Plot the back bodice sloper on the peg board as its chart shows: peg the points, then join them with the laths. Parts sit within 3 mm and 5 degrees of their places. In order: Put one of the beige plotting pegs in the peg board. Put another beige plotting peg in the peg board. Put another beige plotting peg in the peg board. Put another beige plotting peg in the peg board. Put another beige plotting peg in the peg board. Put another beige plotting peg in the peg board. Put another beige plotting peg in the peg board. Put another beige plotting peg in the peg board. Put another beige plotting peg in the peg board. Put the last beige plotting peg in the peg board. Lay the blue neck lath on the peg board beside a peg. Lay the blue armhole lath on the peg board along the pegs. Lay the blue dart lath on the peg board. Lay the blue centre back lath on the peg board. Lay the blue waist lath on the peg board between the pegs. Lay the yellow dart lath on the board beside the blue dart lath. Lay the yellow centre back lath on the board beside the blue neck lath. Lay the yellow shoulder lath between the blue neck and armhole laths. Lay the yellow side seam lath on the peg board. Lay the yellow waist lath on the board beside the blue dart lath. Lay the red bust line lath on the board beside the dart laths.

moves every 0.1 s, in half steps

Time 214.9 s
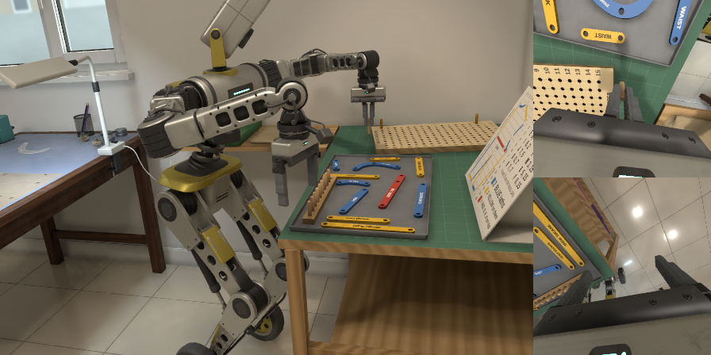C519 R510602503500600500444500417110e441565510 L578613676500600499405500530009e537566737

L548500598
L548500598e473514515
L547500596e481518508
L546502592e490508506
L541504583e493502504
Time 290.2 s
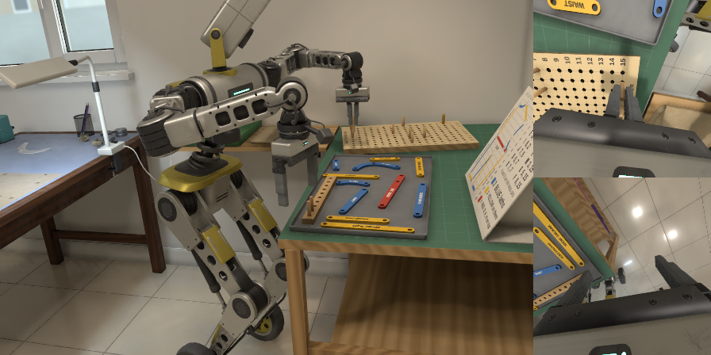C519 R510602503500600500444500417110e440564510 L567616691500600500404500530009e521560745

L501538533
L500538516
L501530504500500500500
L500518500
hold
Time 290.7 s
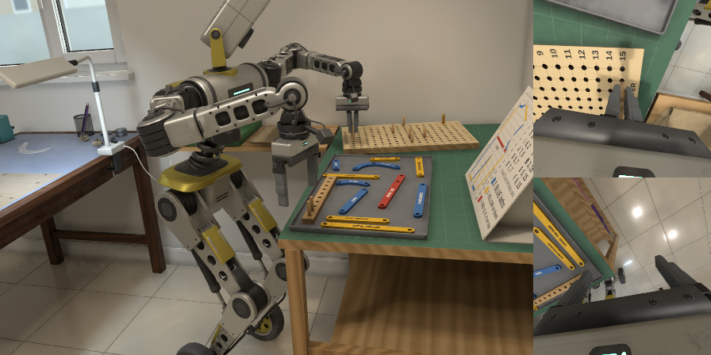C519 R510602503500600500444500417110e440564510 L567624694500600500404500530009e518559746

hold
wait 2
L499508498
L499518498
L500520497
L500520500
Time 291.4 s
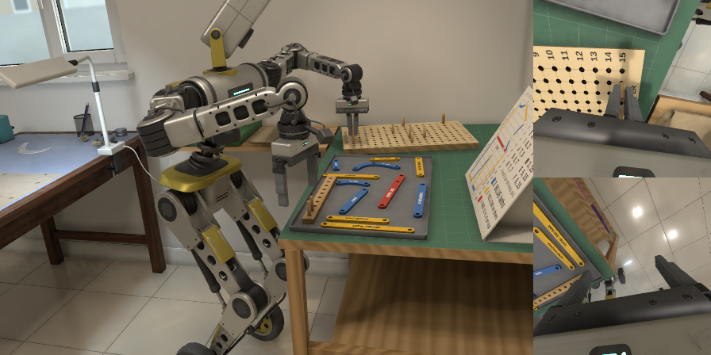C519 R510602503500600500444500417110e440564510 L567626694500600500404500530009e519559746

L500522500
L499524498
L499516498
hold
hold
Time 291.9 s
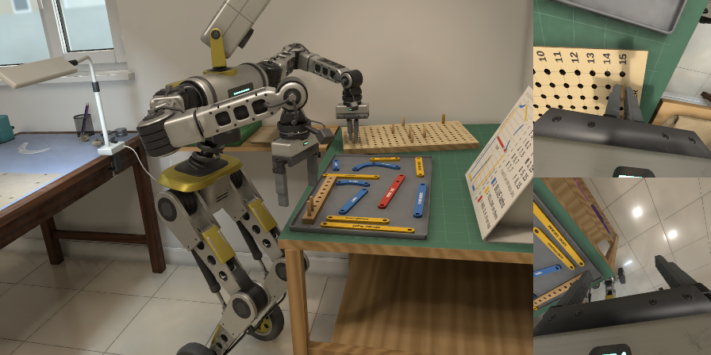C519 R510602503500600500444500417110e440564510 L567631694500600500404500530009e520559745

L500500500500500500517
hold
hold
hold
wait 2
L500474500
